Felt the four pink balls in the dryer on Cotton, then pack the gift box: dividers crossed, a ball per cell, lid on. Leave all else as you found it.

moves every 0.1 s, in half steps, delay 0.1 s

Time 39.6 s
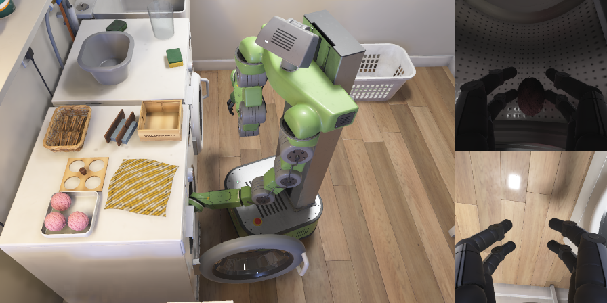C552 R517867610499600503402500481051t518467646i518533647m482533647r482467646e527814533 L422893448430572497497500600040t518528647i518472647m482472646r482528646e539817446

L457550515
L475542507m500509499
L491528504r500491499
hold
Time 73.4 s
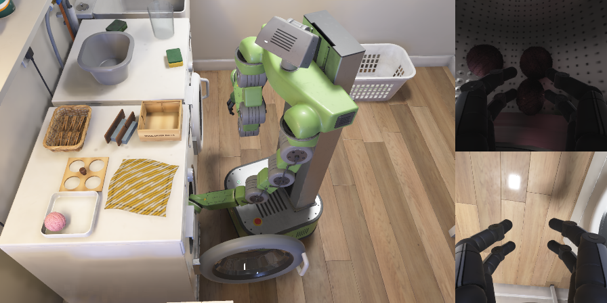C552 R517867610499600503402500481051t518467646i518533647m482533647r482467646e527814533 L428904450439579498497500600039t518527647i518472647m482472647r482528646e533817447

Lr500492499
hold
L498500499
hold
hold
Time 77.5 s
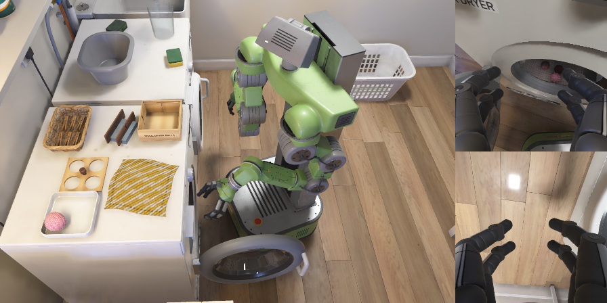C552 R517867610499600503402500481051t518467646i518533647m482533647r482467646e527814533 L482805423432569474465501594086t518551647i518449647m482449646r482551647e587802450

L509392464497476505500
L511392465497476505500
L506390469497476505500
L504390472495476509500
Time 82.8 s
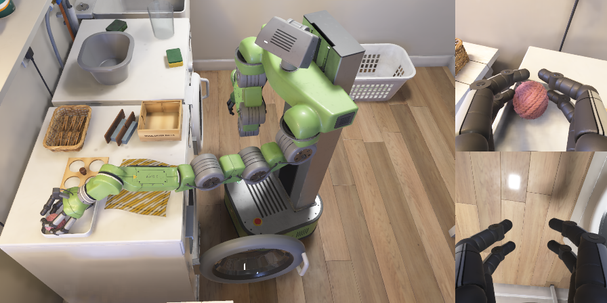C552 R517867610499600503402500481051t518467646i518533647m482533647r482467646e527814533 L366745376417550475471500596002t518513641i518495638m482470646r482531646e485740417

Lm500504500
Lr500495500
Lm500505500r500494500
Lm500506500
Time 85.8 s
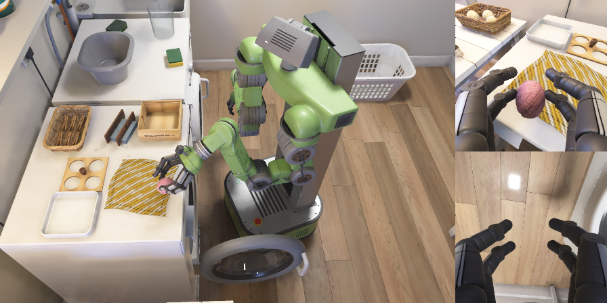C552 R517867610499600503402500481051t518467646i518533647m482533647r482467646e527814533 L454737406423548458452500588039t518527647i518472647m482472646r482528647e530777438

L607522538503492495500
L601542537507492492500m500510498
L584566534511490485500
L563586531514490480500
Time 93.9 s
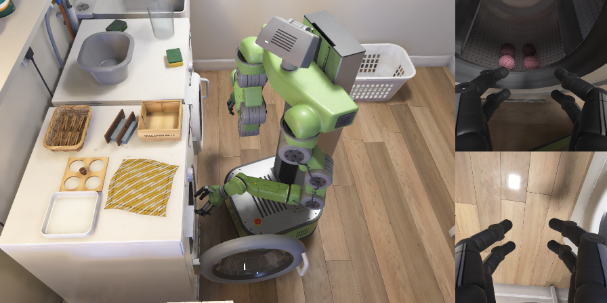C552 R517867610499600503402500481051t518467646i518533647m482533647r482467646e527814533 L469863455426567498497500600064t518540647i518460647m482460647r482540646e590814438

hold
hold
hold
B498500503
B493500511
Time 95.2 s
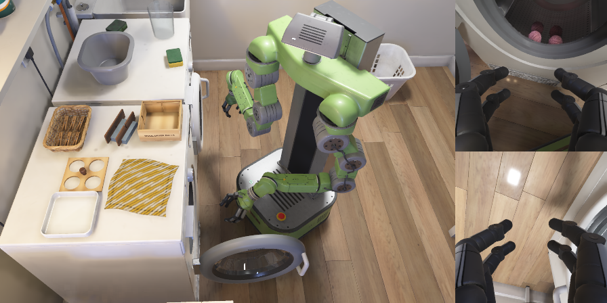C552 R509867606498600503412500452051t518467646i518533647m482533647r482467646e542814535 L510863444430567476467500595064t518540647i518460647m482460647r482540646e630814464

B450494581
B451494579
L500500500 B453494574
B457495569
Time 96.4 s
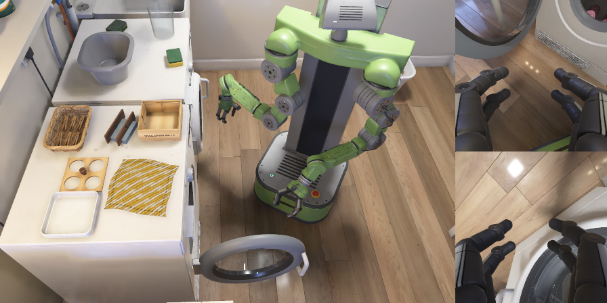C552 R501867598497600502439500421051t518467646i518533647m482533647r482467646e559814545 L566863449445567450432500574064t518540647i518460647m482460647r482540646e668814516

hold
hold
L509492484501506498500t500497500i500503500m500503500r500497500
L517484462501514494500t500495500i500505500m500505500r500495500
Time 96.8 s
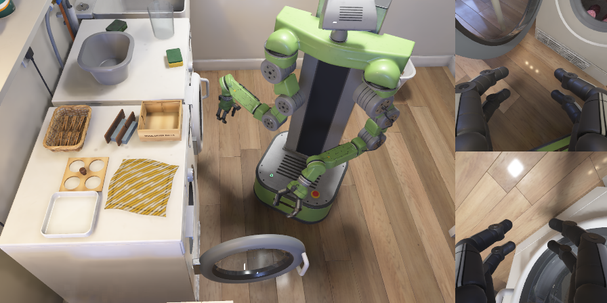C552 R501867598497600502439500421051t518467646i518533647m482533647r482467646e559814545 L566863449445567450433500574064t518540647i518460647m482460647r482540646e668814515

L530472434503524490500t500495500
L539462416503532490500t500495500i500505500m500505500r500495500
L546458407503536490500t500495500i500505500m500505500r500495500
L551458407502538488500t500496499i500505499m500505499r500495499
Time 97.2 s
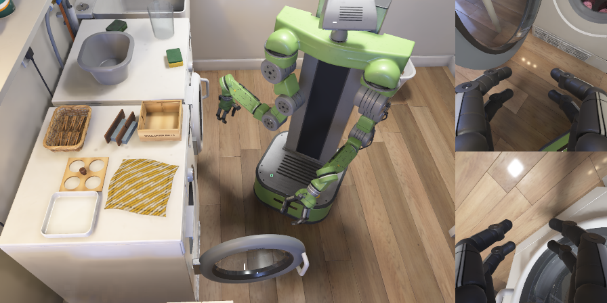C552 R501867598497600502439500421051t518467646i518533647m482533647r482467646e559814545 L573857435441572462447502585052t518534647i518466647m482466647r482534646e658814521

L558460411502538488500t500490497i500514497m500514497r500486497
L565462415502538488500t500498500i500502500m500502500r500498500
L570466418503538486500t500502501i500498501m500498501r500502501
L572468419503538486500
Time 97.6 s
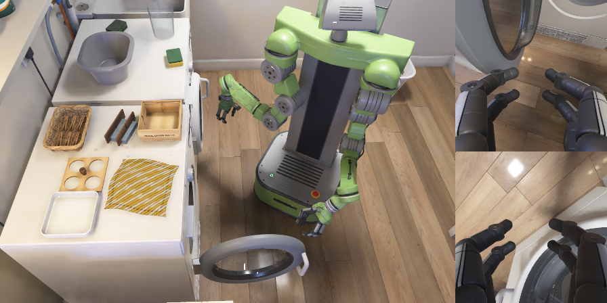C552 R501867598497600502439500421051t518467646i518533647m482533647r482467646e559814545 L585849417439577480473504596038t518528646i518474646m482474646r482526645e643816506

L571468421503538486500
L569470420503538486500
L561476413504538484500
L547488409503534486500
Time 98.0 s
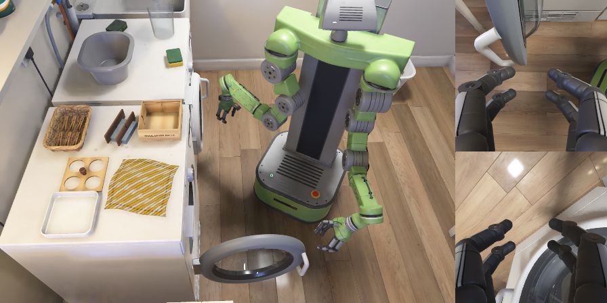C552 R501867598497600502439500421051t518467646i518533647m482533647r482467646e559814545 L600843401444583498500503600046t518531647i518470647m482469647r482531646e640811480

L512514410501526489500
L478538418500518491500
L464542438501510494500
L470532460499504497500
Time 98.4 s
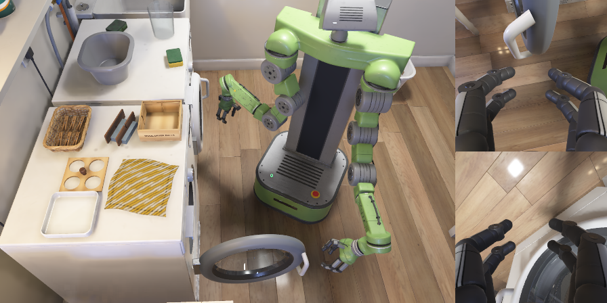C552 R501867597497600502439500421051t518467646i518533647m482533647r482467646e559814545 L601847383450586510519500598046t518531647i518469647m482469647r482531646e639801455

L482518483
L493508496497500498500
hold
hold
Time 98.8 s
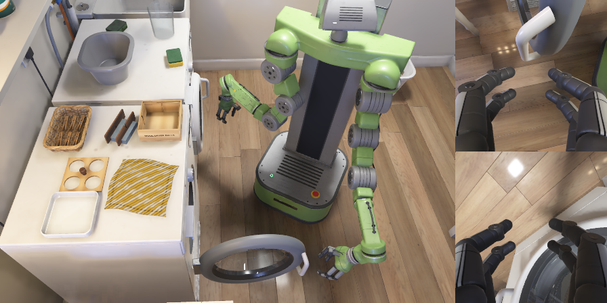C552 R501867598497600502439500421051t518467646i518533647m482533647r482467646e559814545 L598850379451587510520500598046t518531647i518469647m482469647r482531646e637798449

hold
L499498502
L489502503t500495500i500505500m500505500r500495500
L472508505
L451514505500498500500t500494500i500505500m500505500
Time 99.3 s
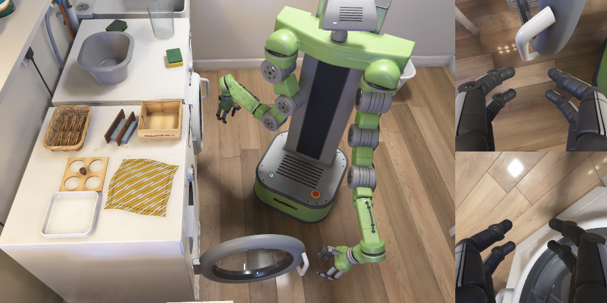C552 R501867598497600502439500421051t518467646i518533647m482533647r482467646e559814545 L598851379451587510520500598044t518530647i518470647m482470647r482530646e637799450

L435518502t500495500i500505500m500505500r500496500
L433520501t500494498i500507498m500508498r500493498
L444516498t500498500i500502500m500502500r500499500
L463512500r500499500
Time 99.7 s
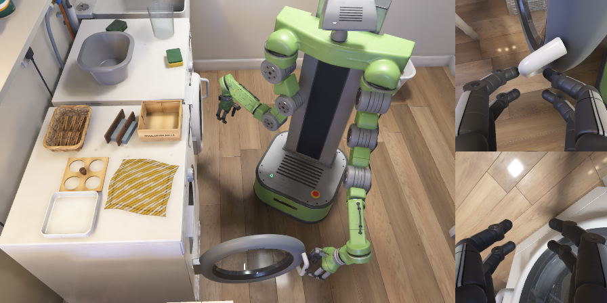C552 R501867598497600502439500421051t518467646i518533647m482533647r482467646e559814545 L586855380451587510519500598030t518523646i518477646m482477646r482524646e632799449

L484504500r500501501
hold
hold
L500498500
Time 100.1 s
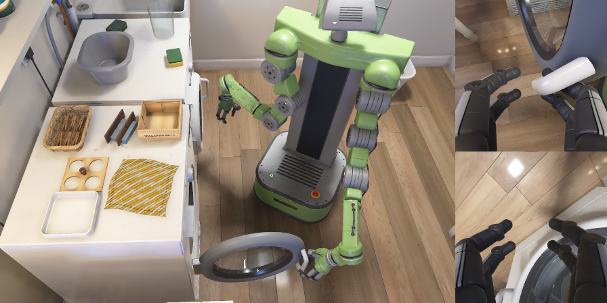C552 R501867598497600502439500421051t518467646i518533647m482533647r482467646e559814545 L581856379451587509519500598030t518523647i518477647m482477647r482523646e629798448

Li500505500m500505500r500496500
hold
Li500505500m500505500r500496500
Li500505500m500505500r500496500
Lm500504500r500496500
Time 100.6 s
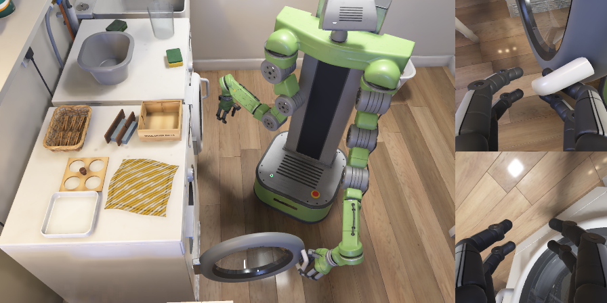C552 R501867598497600502439500421051t518467646i518533647m482533647r482467646e559814545 L581856379451587509519500598025t518523647i518481647m482481647r482520646e629798448

Lr500499500
Lt500492497i500509496m500510496r500491496
Lt500484494i500519491m500519491r500481492
Lt500482493i500523488m500523488r500476489
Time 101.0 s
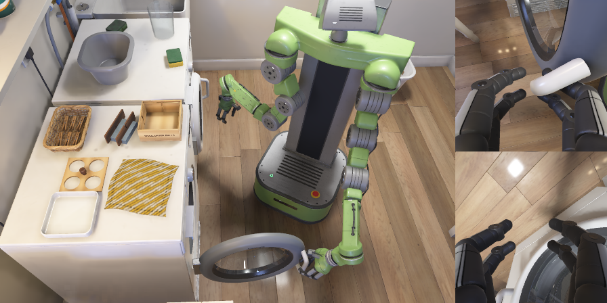C552 R501867598497600502439500421051t518467646i518533647m482533647r482467646e559814545 L581856379451587509519500598019t518521646i518486646m482487646r482517646e629798448

Lt500490496i500514493m500513493r500483492
L496498511499498502500t500496499i500507497m500508496r500488495
L495498529499492502500t500494498i500510496m500510496r500485494e505530535
L493500561501486503500e510548568
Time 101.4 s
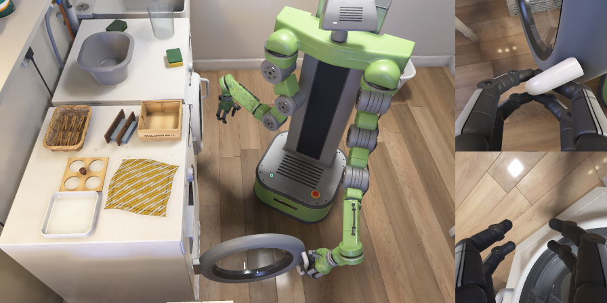C552 R501867597497600502439500421051t518467646i518533647m482533647r482467646e559814545 L581856380451587509519500598000t518509642i518497641m482497641r482509643e630799449

L490500591501478503500t500494498i500510496e514562600
L483502610501474503500t500496499i500508497m500507498r500488496
L478502616501472503500t500498500i500505499m500505499r500491497
L470502617501470503500t500499501i500502500m500502501r500494499
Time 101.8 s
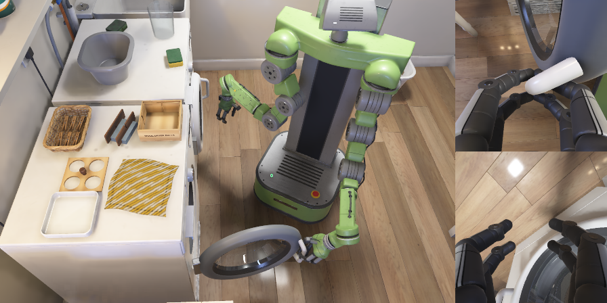C552 R501867598497600502439500421051t518467646i518533647m482533647r482467646e559814545 L581856396451587502504501600000t518509643i518497642m482498641r482509644e633810468

L464502615501470503500t500500501i500497501m500496502r500497500
L458502614501470503500t500501501i500498501m500497502r500498500
L453502611501472503500t500504502i500489504m500486506r500504502
L447500608501472503500i500490503m500484506
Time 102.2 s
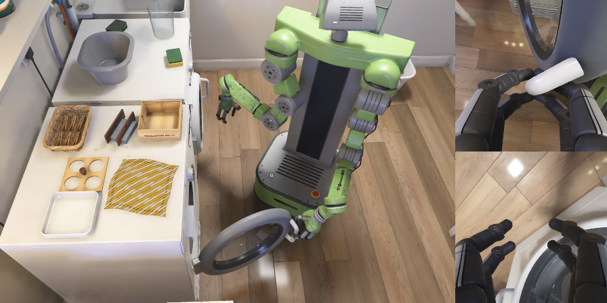C552 R501867598497600502439500421051t518467646i518533647m482533647r482467646e559814545 L575856419452587491483501599000t518510645i518495643m482498641r482510645e638816493

L442500605501470505500m500481507
L441500604501474505500m500494502r500501500
L438500601499480506500t501501500m500501500r500501500
L434500596498490508500
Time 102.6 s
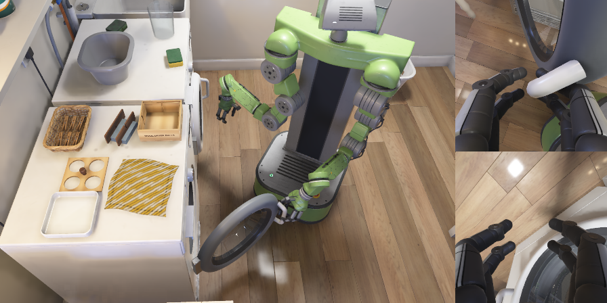C552 R501867598497600502439500421051t518467646i518533647m482533647r482467646e559814545 L564857440453587482464500593012t518514646i518486646m482482648r482514647e646816506

L430500591497502510500m500503499
L425500586498510512500
L423500583498514512500r500499499
L419502578498514512500r500499500
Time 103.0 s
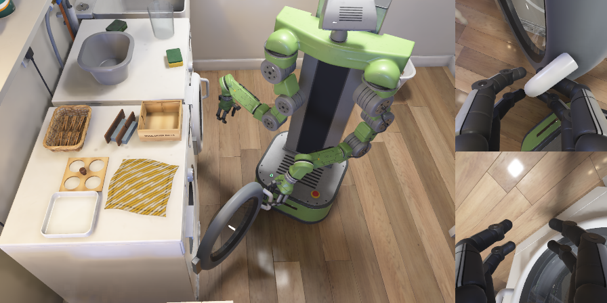C552 R501867598497600502439500421051t518467646i518533647m482533647r482467646e559814545 L549856459449583479462501593013t519514646i518485646m482485647r482515647e650816506

L414500573498516512500
L410500569498516512500
L407500562499516511500
L404500556499516511500
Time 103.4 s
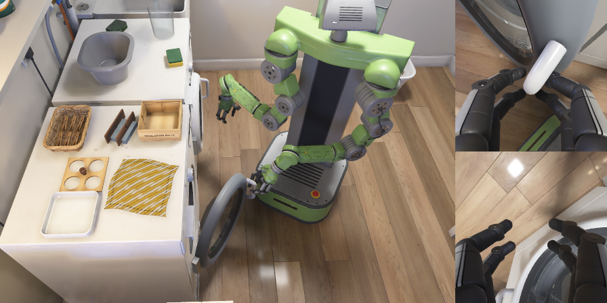C552 R501867598497600502439500421051t518467646i518533647m482533647r482467646e559814545 L531857475440578482472500596013t519514646i518485646m482485647r482515647e643817502

L401498552498516512500
L400500546498516512500
L397498540498516512500
L396498533500514512500
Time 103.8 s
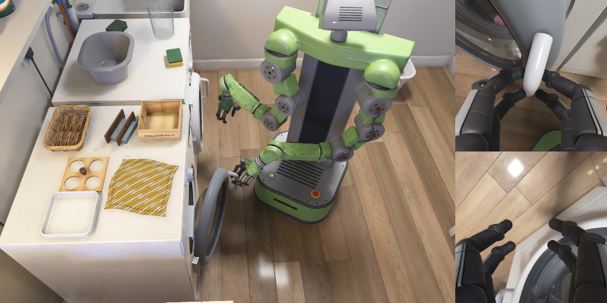C552 R501867598497600502439500421051t518467646i518533647m482533647r482467646e559814545 L510857486433573488482501598013t519514646i518485646m482485647r482515647e628816501

L400498526500514512500
L412498517500512509500
L432500510500510504500
L451498505501506503500
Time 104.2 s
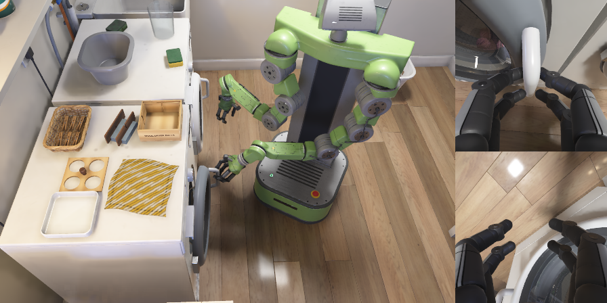C552 R501867598497600502439500421051t518467646i518533647m482533647r482467646e559814545 L489856492427568494492500600013t519514646i518485646m482485647r482515647e612813500

L461496503501504503500
L464496503m500505499
L460494502501504503500i500500502m500506498
L461494503
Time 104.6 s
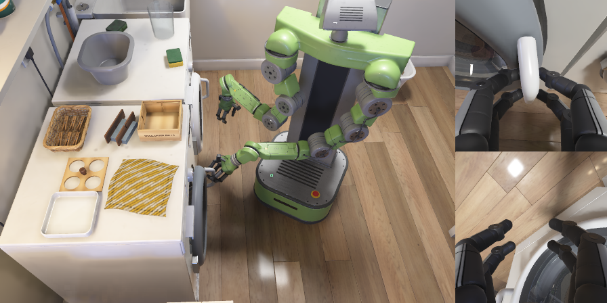C552 R501867597497600502439500421051t518467646i518533647m482533647r482467646e559814545 L482857493426568495494500600013t519514646i518485644m482482648r482515647e605810500

Li500500503m500506498
Li500500504
Lm500506498
Li500500504r500498499
Lt500507500i500492504m500499498r500506499
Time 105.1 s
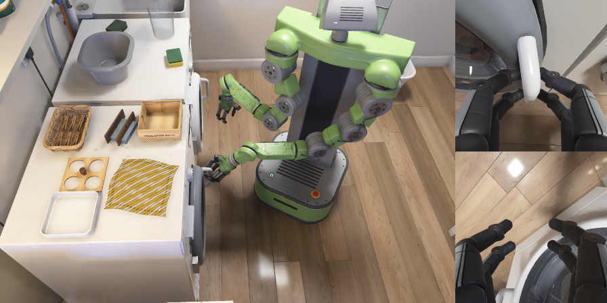C552 R501867598497600502439500421051t518467646i518533647m482533647r482467646e559814545 L480857493426567496494500600013t519514646i518486645m482484647r482516647e603810500

L485494503t500512501i500484505m500492499r500513499
L489494503t500517500i500475504m500484499r500519499
L495494501t500518500i500467503m500478499r500519500
L513490498t500518500i500459501m500478500r500518501
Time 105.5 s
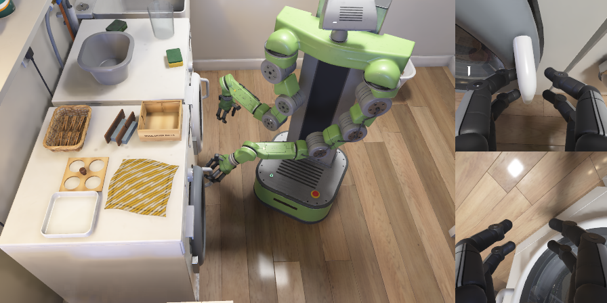C552 R501867598497600502439500421051t518467646i518533647m482533647r482467646e559814545 L480857494426567496495500600033t519529647i518480645m482473646r482529646e603810500

L540482495t500514499i500456498m500484500r500514500e539520499
L566470489502502501500t500509500i500474496m500491501r500509500e565528498
L577446482503500506500i500502499e580526497
L564426465505498515500i500514501e570516494
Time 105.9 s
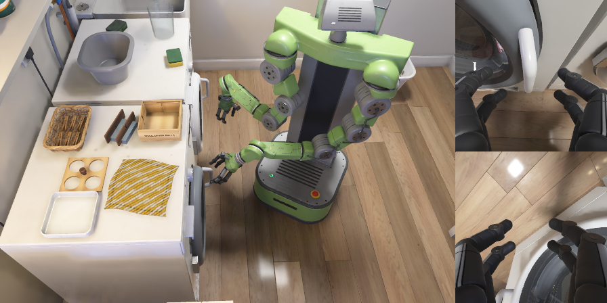C552 R501867598497600502439500421051t518467646i518533647m482533647r482467646e559815545 L489852493425566498496499600092t519545647i518437645m482454646r482545647e611813500

L534414448509496521500i500515502e547508490
L510406439509494524500e525502489
L502404436510494527500e514498487
L502404436510494527500i500502500e510498487
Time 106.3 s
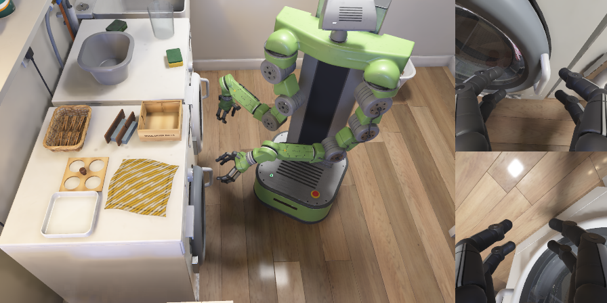C552 R501867598497600502439500421051t518467646i518533647m482533647r482467646e559814545 L495834483416554498493493600078t519546647i518453647m482453647r482546647e621815498

L502404436510494527500e503498486
L501402438509494528500e497496485
L501404438509494528500e496494484
L499406437510494527500e490492481
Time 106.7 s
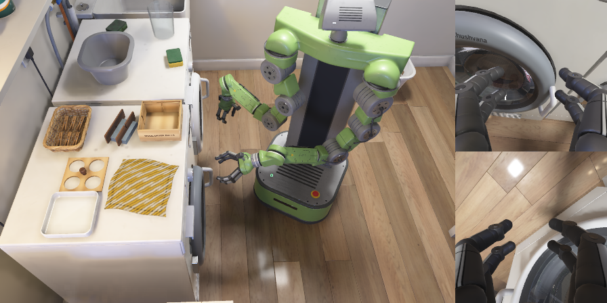C552 R501867598497600502439500421051t518467646i518533647m482533647r482467646e559814545 L495813470407537498492484598077t519546647i518454647m482453647r482546647e622815495

L497404436510494527500e482492478
L489408434512494528500e475490474
L477416432513496526500e465486469
Re500498500 L463422431515496527500e453482462
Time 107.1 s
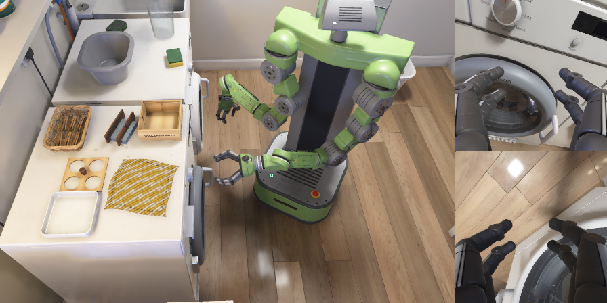C552 R501867598497600502439500421051t518467646i518533647m482533647r482467646e559814545 L493794457402519497492474596077t519546647i518454647m482453647r482546647e619813491

L452430431516498525500
L452444438513498521500
L464460454510498515500
L480476475506498510500
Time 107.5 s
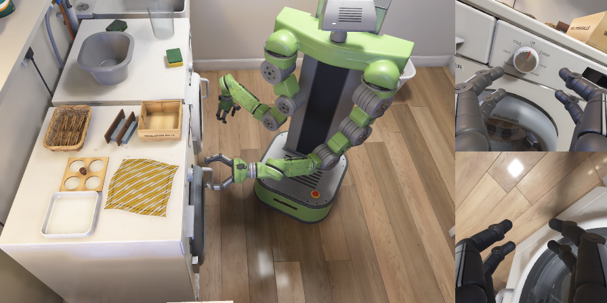C552 R501867598497600502439500421051t518467646i518533647m482533647r482467646e559814545 L483780443400503497496464593077t519546647i518454647m482453647r482546647e608808482

L494488490
L501496498
L502500501
hold
Re501488498 L495500501t500495500i500505500m500505500r500494500e497486501
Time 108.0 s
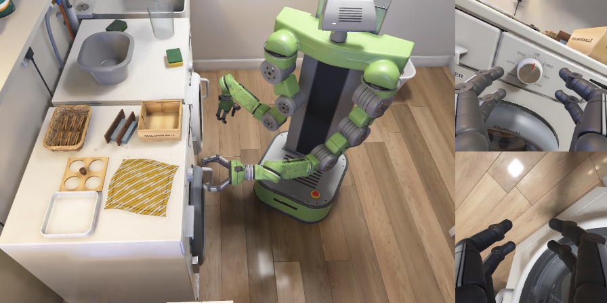C552 R501867598497600502439500421051t518467646i518533647m482533647r482467646e559814545 L481778440400500496497462592077t519546647i518454647m482453647r482546647e605806480

L481498501t500490500i500511500m500511500r500489500
L466498499t500489500i500512500m500512500r500488500
L456502496t500489500i500512500m500512500r500488500
L455496498t500488500i500512500m500512500r500488500
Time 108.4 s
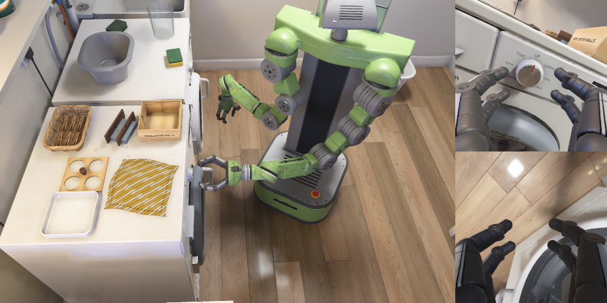C552 R501867598497600502439500421051t518467646i518533647m482533647r482467646e559813545 L477778440400500496497462592060t519538647i518462647m482462647r482537647e603803479

L462498499t500498500i500502500m500502500r500498500
L475498500t500492498i500512497m500512497r500488497
Lt500497500i500503500m500503500r500498500
L500498500t500495500i500504500m500505500r500496500
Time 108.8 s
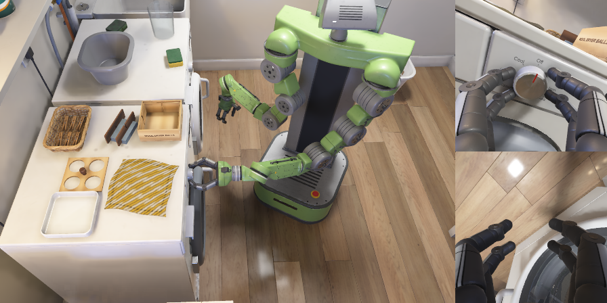C552 R501867598497600502439500421051t518467646i518533647m482533647r482467646e559813545 L469778440400500496497462592042t519529647i518471646m482471646r482528646e597799477

Lt500496499i500507499m500507499r500493499
Lt500489496i500518494m500518494r500482494
Lt500486495i500522492m500522492r500478492
Lt500490497i500518494m500519494r500481494
Lt499491497i500516495m500517495r500483495
Lt499492497i500515495m500515495r500485495
Lt499493498i500514496m500514496r500486496
Li500513496
Lt500493498
hold
L503494502
L503492502
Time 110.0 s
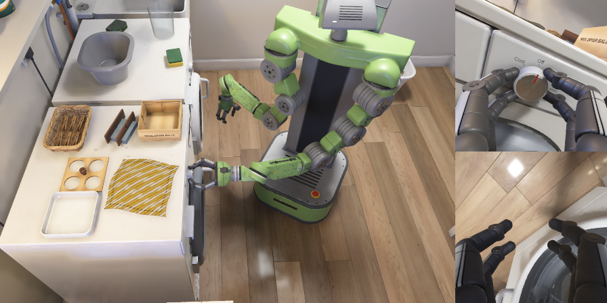C552 R501867598497600502439500421051t518467646i518533647m482533647r482467646e559813545 L468778439400500496496462592031t519523646i518476646m482476646r482524646e596799477

hold
hold
L503492502490500501500
L503492502478500502500
L503492502463500500500t500494498i500512496m500513496r500487496
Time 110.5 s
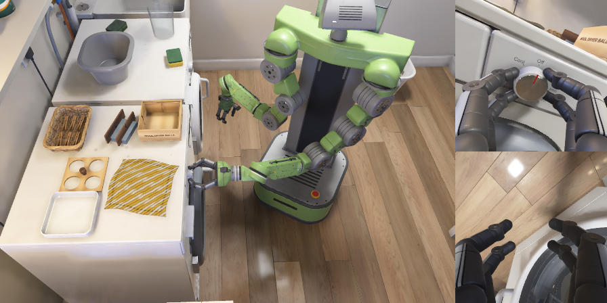C552 R501867598497600502439500421051t518467646i518533647m482533647r482467646e559813545 L468778440400500496496464593031t519523645i518476646m482475646r482524646e596799477

L503492502452500500500t500495498
L503492502443500500500
L503494502441500499500
L503494502441500499500
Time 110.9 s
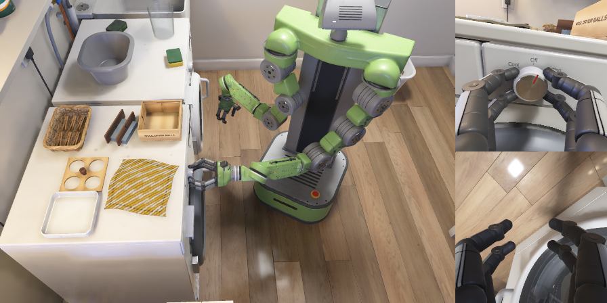C552 R501867598497600502439500421051t518467646i518533647m482533647r482467646e559813545 L468778440400500496496495600031t519523645i518476645m482475646r482524646e596800477

L503494502445500499500t499494499i500513497m500514496r500486496
L504492500456500500500t499493498i500513496r500485495
L503492502469500501500m500515495
L503494502486500501500t500493498m500514496r500485496
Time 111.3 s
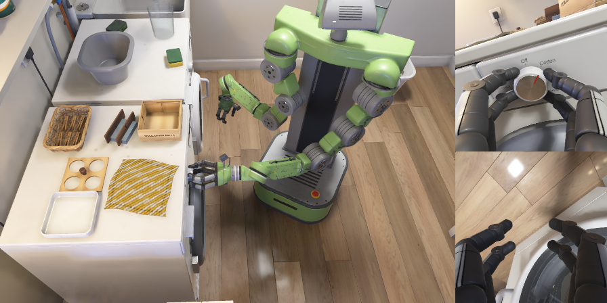C552 R501867598497600502439500421051t518467646i518533647m482533647r482467646e559813545 L468778440400500496496532595031t518524646i518477646m482476646r482524646e596800477

Li500512497m500513496r500486496
Li500511497
L503494502500500500500
hold
Lt500495499i500508498m500509498r500490498
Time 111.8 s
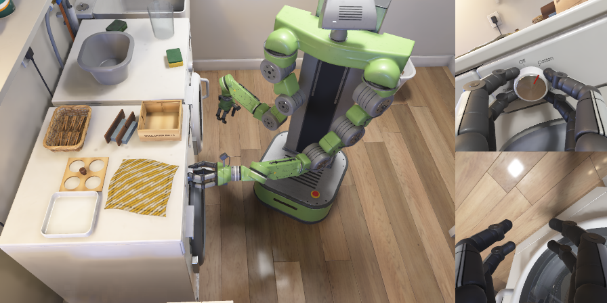C552 R501867598497600502439500421051t518467646i518533647m482533647r482467646e559813545 L468778440400500496496538592031t519524646i518477646m482476646r482525646e596801477

Lt500498499i500503499m500503499r500496499
Lt500501500i500499500m500499500r500501500
Lt500501500i500499500m500499500r500501500
Lt500502500i500498500m500498500r500501500
Lt500502500i500497500m500498500r500501500
